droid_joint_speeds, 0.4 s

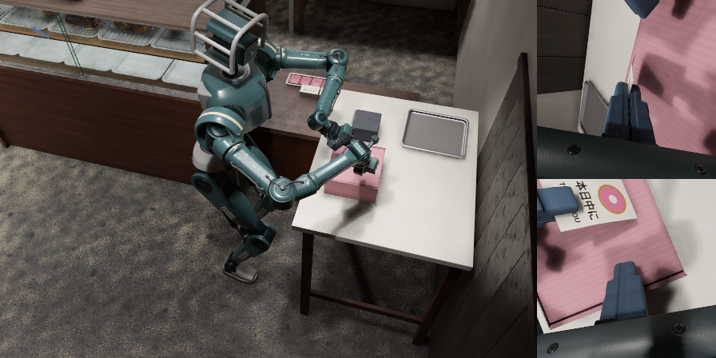R joints 78 32 -76 85 -88 73 -31, 543 -68 949, 9 45 -89, 98 -18 1, 0. L joints 86 18 -101 113 -153 89 12, 514 14 960, 82 1 -57, -57 -1 -82, 0. Torso joints 379. Base. Camera 590 -1287 2300, -21 61 -76, 96 29 -4

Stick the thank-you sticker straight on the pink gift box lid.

[-0.01, -0.45, -0.08, -0.26, -0.12, -0.10, 0.04, 0.99, -0.03, -0.07, -0.24, 0.13, -0.11, 0.09, 0.29, 1.00, -0.004, 0.000, 0.000, 0.000]
